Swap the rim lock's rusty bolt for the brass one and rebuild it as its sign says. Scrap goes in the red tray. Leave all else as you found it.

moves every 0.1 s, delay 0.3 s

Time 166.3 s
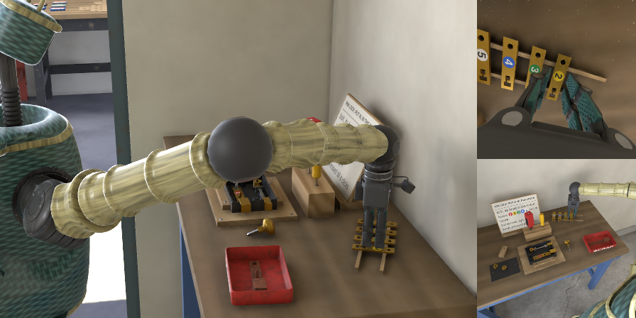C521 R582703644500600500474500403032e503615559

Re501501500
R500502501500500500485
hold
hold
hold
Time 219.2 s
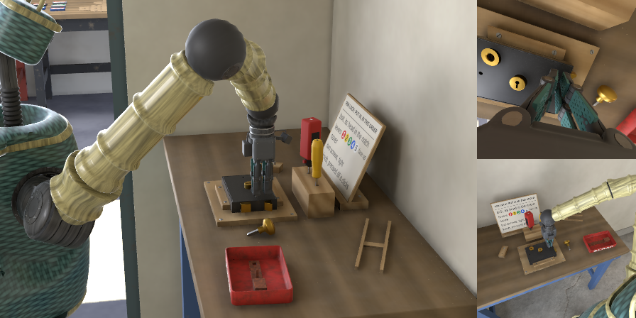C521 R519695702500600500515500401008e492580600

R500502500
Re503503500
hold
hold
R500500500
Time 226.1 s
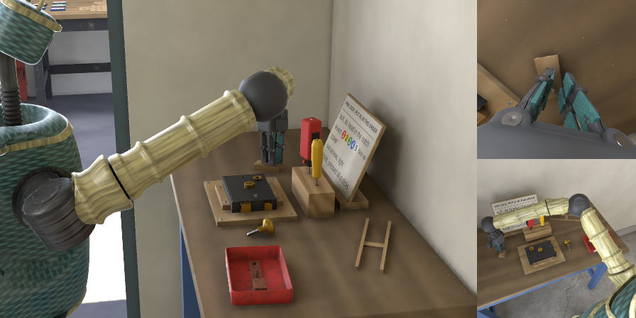C521 R530703780500600500572500569011e516622663

R499505500500500500500
hold
hold
hold
R500500500
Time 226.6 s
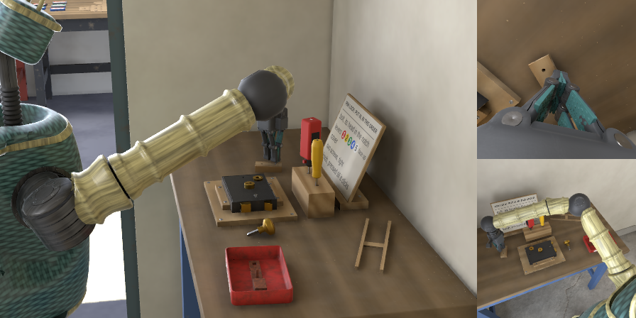C521 R530702780500600500572500569000e516621663

R500496500
R500490500
R500486500500500500520
R499488500
R499493500
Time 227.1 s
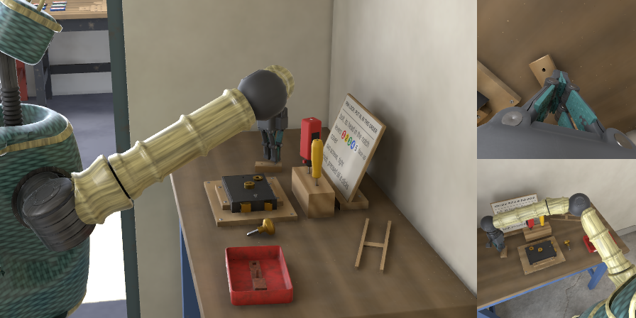C521 R530701780500600500572500569000e516621663

R500496500
hold
hold
hold
hold
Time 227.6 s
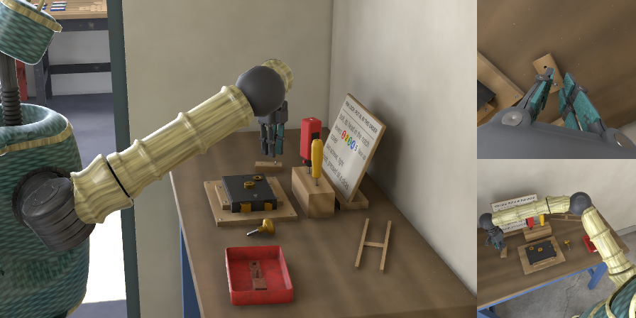C521 R530697780500600500572500569020e515618663

R500501500500498500496
R500503501500495500500
R500505501500493500500
R499505501500491500500e504508499
R499505500500492500500
R500506500500495500500
R500506500
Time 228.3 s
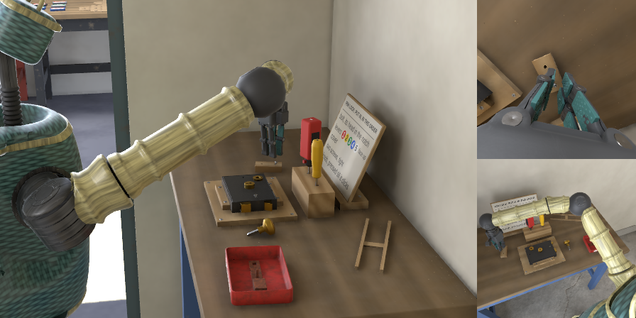C521 R530698780500600500568500574016e515619663

R499505500500499500500
R500505500
R500505500
R500505500
R499504500
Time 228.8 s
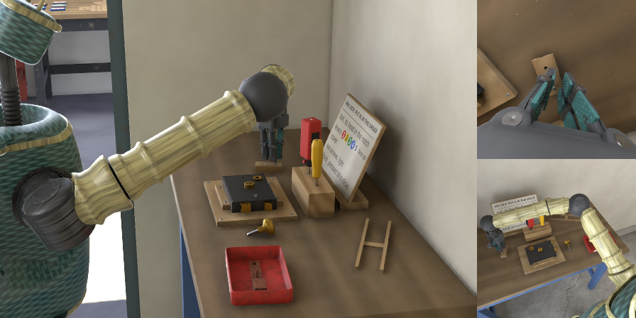C521 R529701780500600500561500579016e517622663

R499503500
R500502500
R500502500
R500502500
R500500500
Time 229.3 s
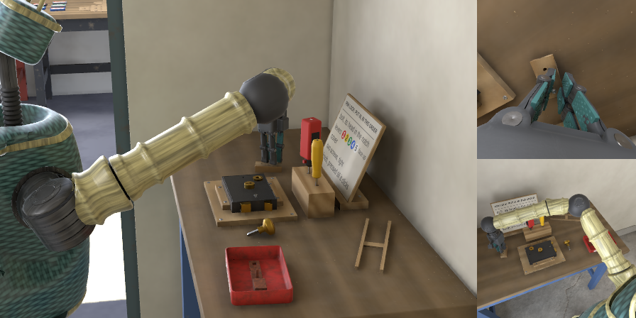C521 R529704780500600500561500579016e517623663

hold
hold
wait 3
R499499500
R498499499
R498499498
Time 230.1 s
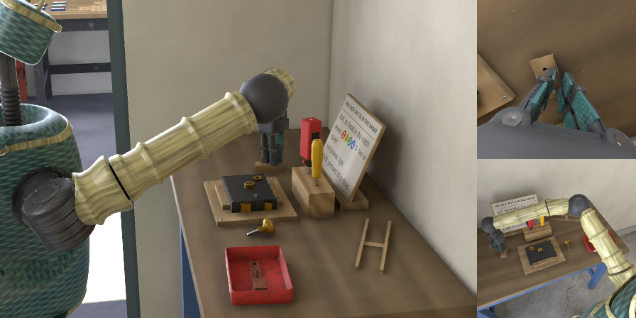C521 R530704780500600500561500579016e517623663

R499499498
R499499499
R499499499
R499498499
R499498499
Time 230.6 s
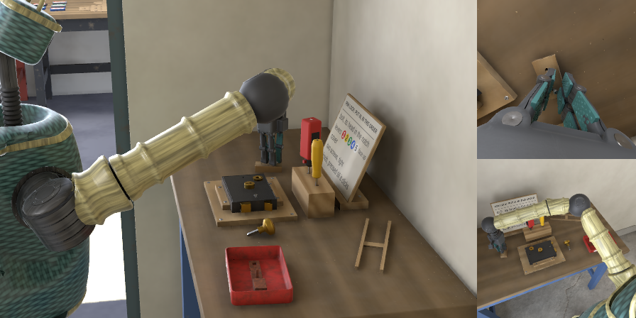C521 R529704779500600500561500579016e517622662

hold
R499500500
hold
hold
R500500500500500500484
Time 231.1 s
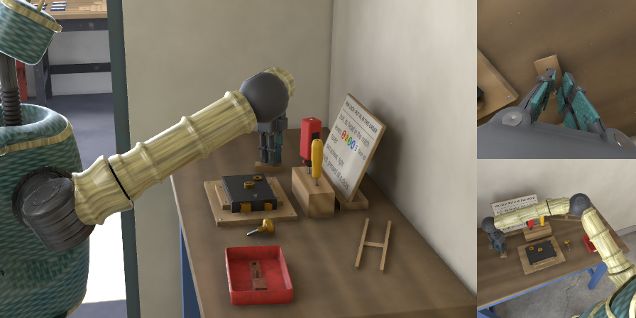C521 R529703779500600500561500579016e517622662

hold
hold
hold
hold
hold
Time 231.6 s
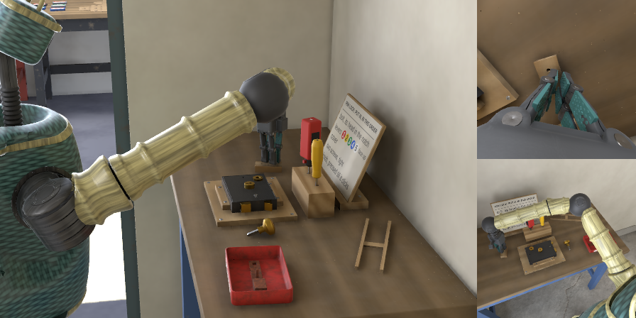C521 R529703779500600500561500579008e517622662

R499488500
R499476498500502500500
R496470493500509500500
R494472487500517500500e495481486
R492479482500522500500e496482482
R491489480500525500500e496482481
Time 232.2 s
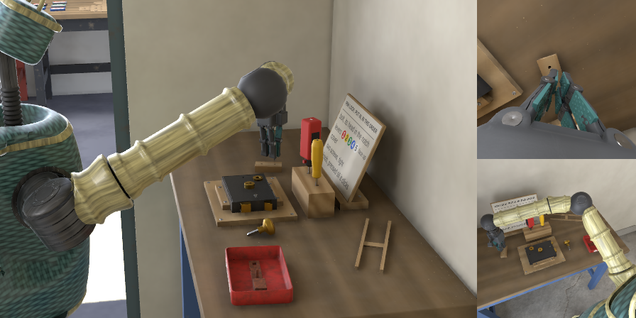C521 R528697778500600500563500577008e516619661

R491496479500526501500e495482482
R491498479499526501500e495484483
R491499479499526500500e495485483
R490500479500526500500e494484483
R490500479500527500500e493483483
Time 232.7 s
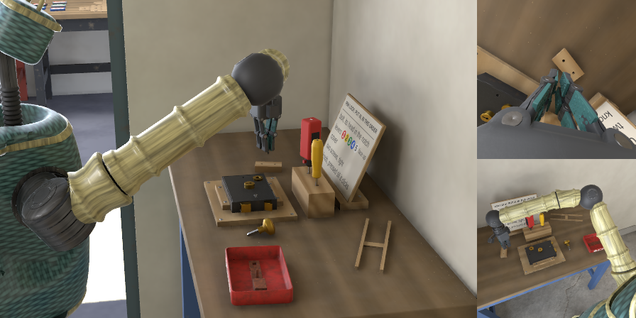C521 R524689768500600501591500542008e513608652

R491500479500527501500e492484484
R491499480500526501500e491484485
R491499480499526500500e490484485
R490500479499526500500
R490500479500526501500
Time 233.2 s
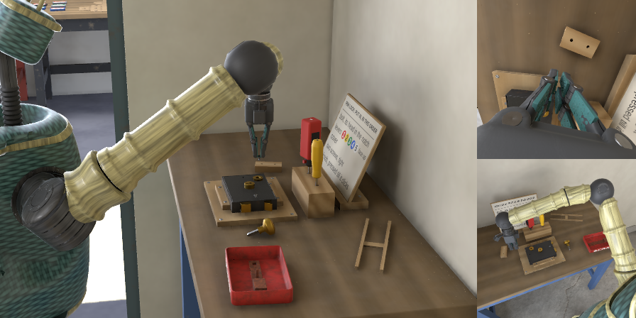C521 R518689757500600501600500493008e509599642

R491499479500526501500
R491500479500527500500e488484486
R491502480500526500500
R491505481499524500500
R494509487499517500500
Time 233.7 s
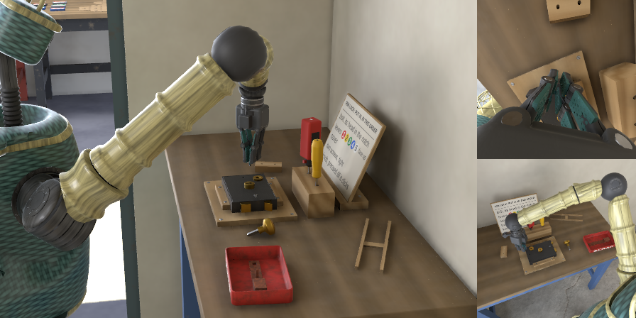C521 R513689745500600501584500445008e503590634

R497512494500508500500
R500509498
hold
R499499500500500500500
R499499501
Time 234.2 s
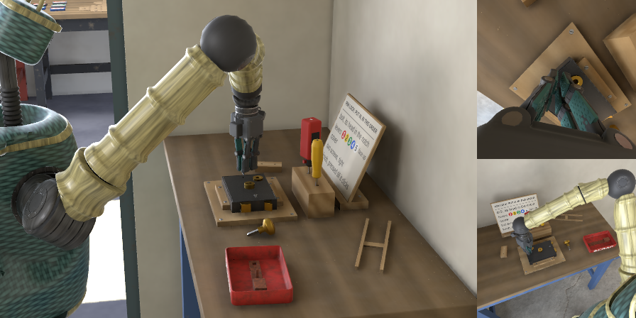C521 R510693738500600500563500422008e498584630

hold
hold
hold
hold
hold
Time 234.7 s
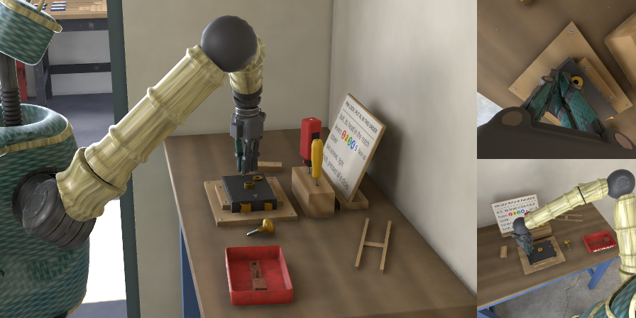C521 R510693738500600500563500422008e498584630

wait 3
R499501500
R499502500
R499502501499500501500
R499502501
R500503500500500500500e504503500
R500503500
R500502500
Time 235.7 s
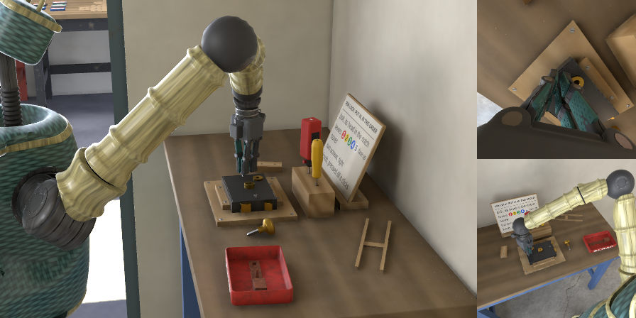C521 R510694738499600500563500422008e498584631

R500502501
R500502501
hold
hold
hold
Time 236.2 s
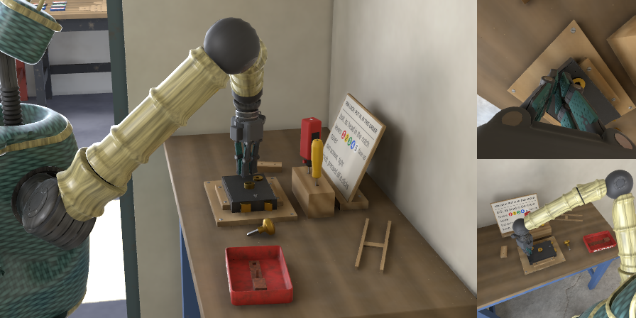C521 R510696738500600500563500422008e499585631

R501501500
R502501501
R502501501
R502501501
R502502501
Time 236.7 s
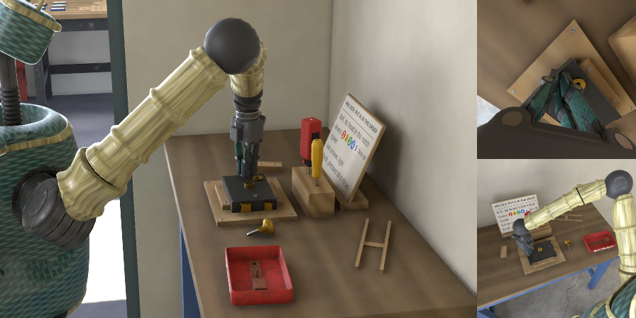C521 R510696739499600500563500422008e499585631

R502502502
R501503501
R501503500
hold
hold
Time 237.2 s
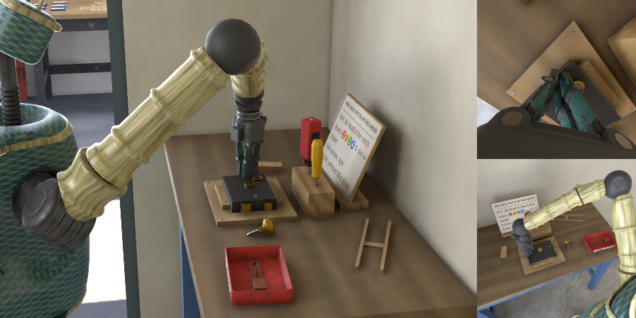C521 R510697739499600499563500422008e500586632

R500500500500500500500
hold
hold
hold
R500500500500500500510
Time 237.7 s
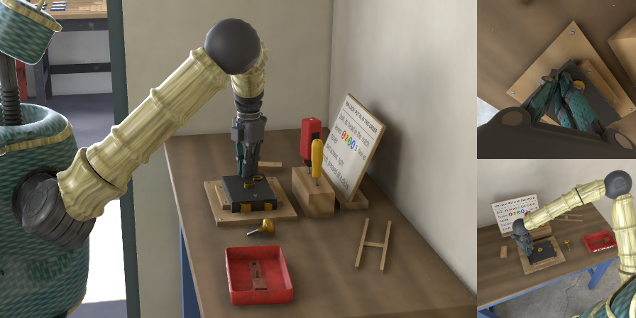C521 R510697739499600500562500422008e500586632

hold
hold
R500500501
R500497501
R501488500500500499500
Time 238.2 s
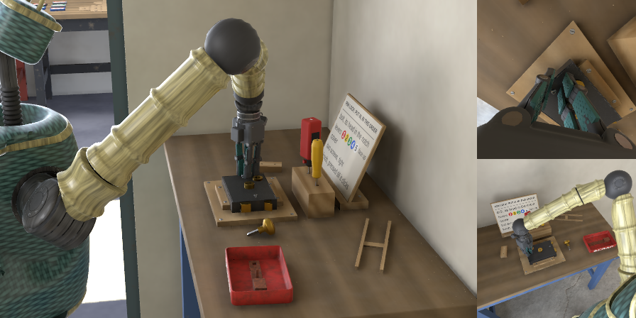C521 R511697739499600500562500422018e500586632

R502478500500503498500
R506472502500510496500e484484500
R510472504499516493500e478480507
R513479505498520491500e474478515
R514486505498523490500e472480521
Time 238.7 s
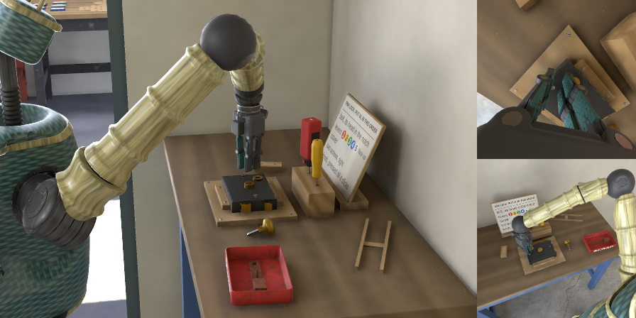C521 R512690739501600500559499419018e497583631

R515491505498524490500
R515494504498524490500
R515496504498524490500
R515498504498523490500e476491532
R515499504498523490500e479495533
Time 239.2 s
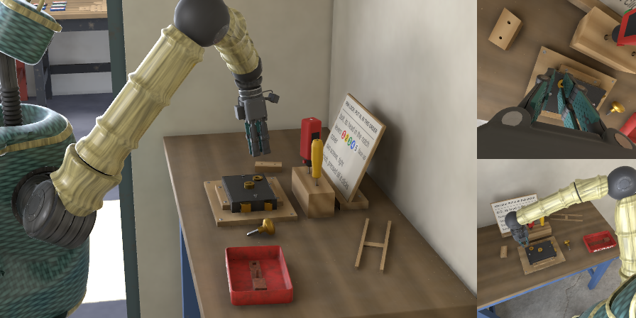C521 R519681741517598492521489403018e484573639

R515500504498524490540e479497535
R515500504498524490540
R514500504498523490540
R515500504498523490540
R515499504498524490524e485508535
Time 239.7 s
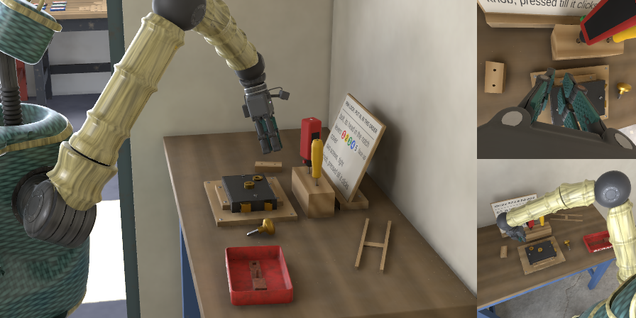C521 R528680743528594478473486405023e471568657

R514500504498524490500e489511533
R514500504498523490500
R514499504498523490500
R513499504498522491500
R510500503498516493500
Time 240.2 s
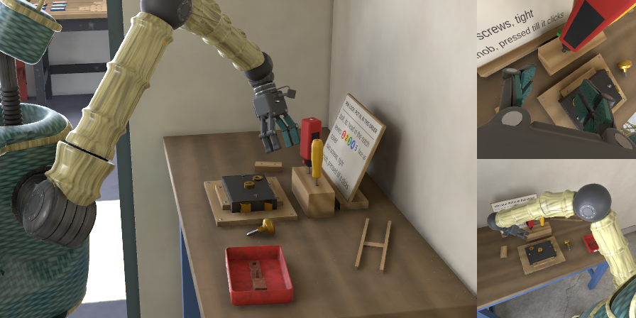C521 R536680745530587461432491427081e462571676

R507500502499510495500e501509512
Re502504504
R500500500500501499500
hold
hold
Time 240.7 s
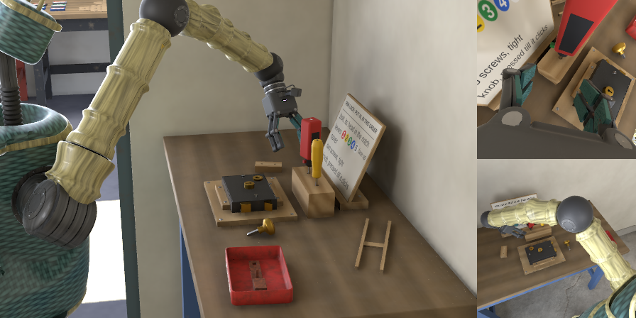C521 R541680747527582450412500452081e460579690

hold
R505503491
R509506483
R511508479500501501500
R512509478e510498489
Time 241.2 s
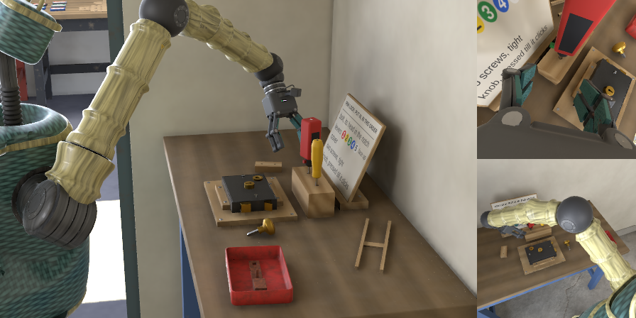C521 R541680747528582450412500452081e459579691

R513509478e511498488
R511509478e508498490
R506507482500501500500e504498492
R501506486e501497494
R497504492e498496497
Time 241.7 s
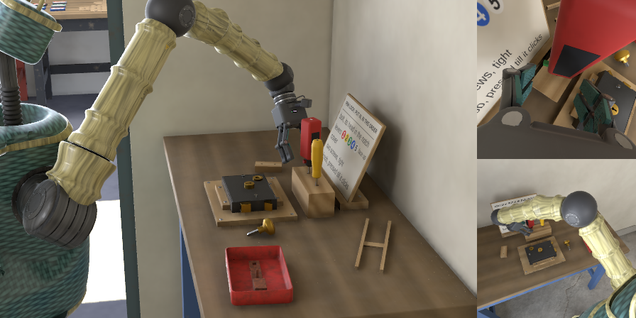C521 R548685735527582449412499453081e464578686

R493503495e496496498
R492502497e496497499
R493502498e497498499
R496502499500500500500
hold
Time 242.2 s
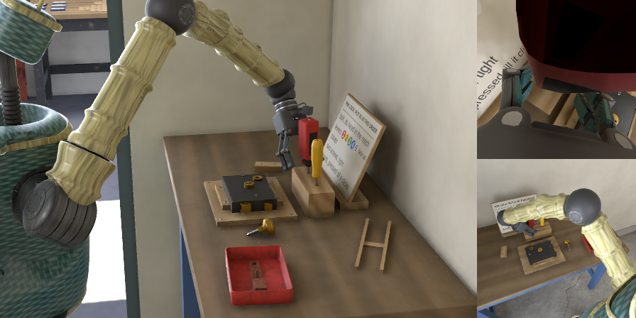C521 R547688729526582449411500453081e464576683

hold
hold
hold
R501493506
R502486511
R503479511502500501500
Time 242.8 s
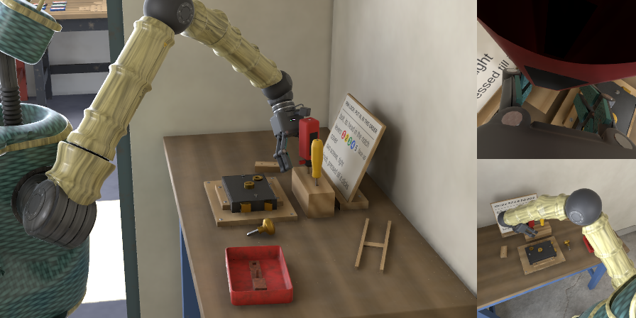C521 R546688729526582449411500454081e463576683

R503475508504500502500e503494487
R503474503507500503500e507490477
R504476499510500505500
R504482496513500507500
R504488494514500508500
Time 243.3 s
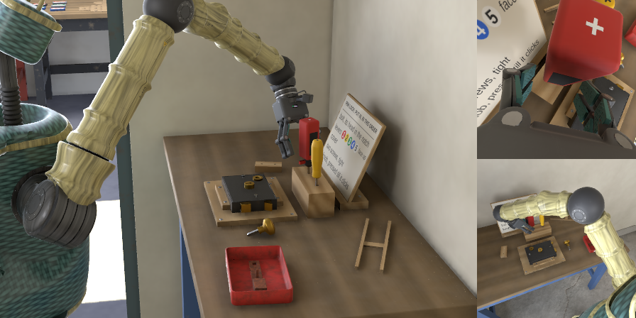C521 R547679733525585453411500453081e463574681

R504492494515500508500
R503494494515500508490
R503495493515499508500e523500454
R504496493515500508500e524503454
R504497493513500508500e521505460
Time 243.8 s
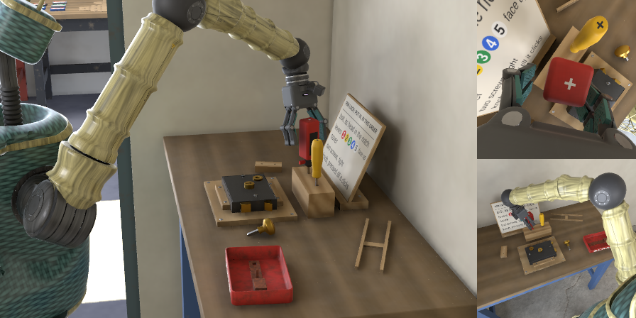C521 R550671731513596476412500453081e470569661

R502497495511500506500
R501498498506500503500
R500498500502500501500
hold
R500500500500500500460
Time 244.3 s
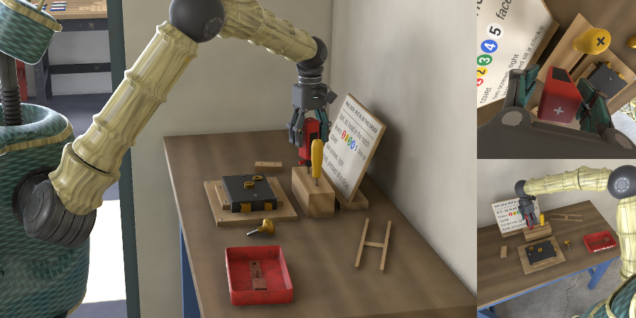C521 R551669727500600500412500453071e481570639

R500500499500500500460
R500500500500500500460
R499500501500500500460
R499500501500500500490
R499500500500500500490
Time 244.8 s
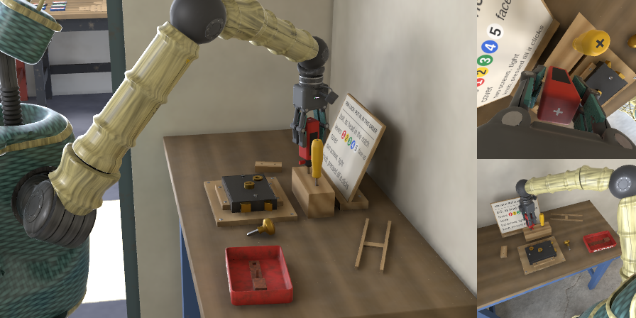C521 R551669727500600500412500453042e482571637

R500500500500500500490
hold
hold
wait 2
R499489500
R499478500
